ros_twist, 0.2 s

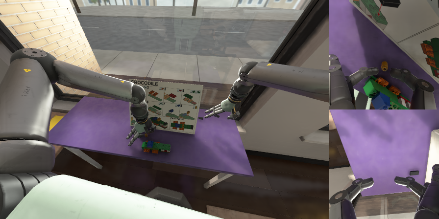R 613 -239 85, -1 0 -100, 0 100 0, 43, tips 0 -31 129, 23 102 129, 0 29 130, -23 97 134. L 437 200 21, 0 0 -100, 64 -77 0, 22, tips 0 21 129, 23 -101 130, 0 -19 131, -23 -102 129. Base. Camera 133 17 610, 66 15 -74, 21 -98 0

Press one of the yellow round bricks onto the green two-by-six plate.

right_twist: {linear: {x: 0.000, y: 0.000, z: 0.000}, angular: {x: 0.00, y: 0.00, z: 0.00}}
right_gripper: {position: 0.043}
right_thumb: {thumb_x: 0.000, thumb_y: 0.000, thumb_z: 0.000}
right_index: {index_x: 0.000, index_y: 0.000, index_z: 0.000}
right_middle: {middle_x: 0.000, middle_y: 0.000, middle_z: 0.000}
right_ring: {ring_x: 0.000, ring_y: 0.000, ring_z: 0.000}
left_twist: {linear: {x: 0.001, y: 0.003, z: -0.019}, angular: {x: 0.00, y: 0.00, z: 0.00}}
left_gripper: {position: 0.015}
left_thumb: {thumb_x: 0.000, thumb_y: -0.026, thumb_z: 0.002}
left_index: {index_x: 0.000, index_y: 0.000, index_z: 0.000}
left_middle: {middle_x: 0.000, middle_y: 0.026, middle_z: -0.001}
left_ring: {ring_x: 0.000, ring_y: 0.000, ring_z: 0.000}
cmd_vel: {linear: {x: 0.000, y: 0.000}, angular: {z: 0.00}}
